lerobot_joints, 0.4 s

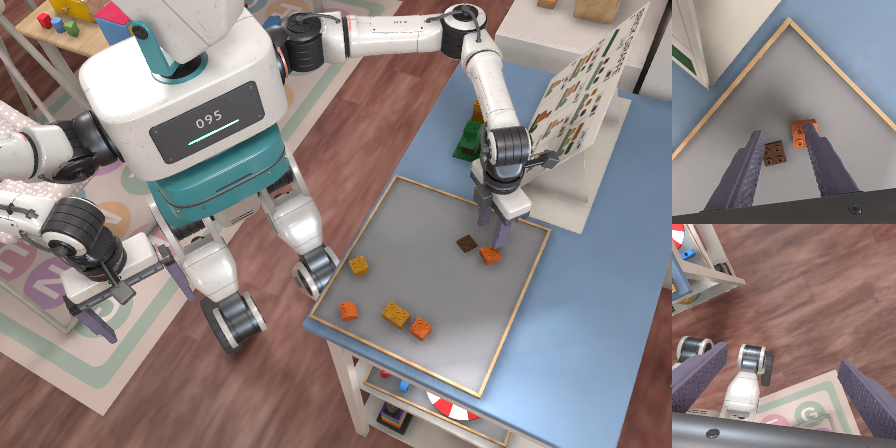R joints -25 135 41 117 129 -79 48, 370 -241 990, 0 0 -100, 0 -100 0, 128. L joints 84 64 -84 91 -93 91 -72, 478 395 823, -1 0 -100, 99 -14 -1, 46. Torso joints 270. Camera 932 -99 1829, -53 20 -82, 50 86 -11
{"right_j1.pos": -24.9, "right_j2.pos": 135.0, "right_j3.pos": 40.9, "right_j4.pos": 116.7, "right_j5.pos": 129.0, "right_j6.pos": -78.6, "right_j7.pos": 48.2, "right_grip.pos": 100, "left_j1.pos": 83.6, "left_j2.pos": 64.1, "left_j3.pos": -83.8, "left_j4.pos": 90.9, "left_j5.pos": -92.7, "left_j6.pos": 90.9, "left_j7.pos": -71.7, "left_grip.pos": 36, "t1.pos": 270.4}

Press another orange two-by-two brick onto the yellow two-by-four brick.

{"right_j1.pos": -24.9, "right_j2.pos": 134.9, "right_j3.pos": 40.9, "right_j4.pos": 116.6, "right_j5.pos": 129.1, "right_j6.pos": -78.7, "right_j7.pos": 48.2, "right_grip.pos": 100, "left_j1.pos": 83.3, "left_j2.pos": 59.5, "left_j3.pos": -83.9, "left_j4.pos": 86.6, "left_j5.pos": -93.5, "left_j6.pos": 89.8, "left_j7.pos": -74.6, "left_grip.pos": 36, "t1.pos": 269.8}
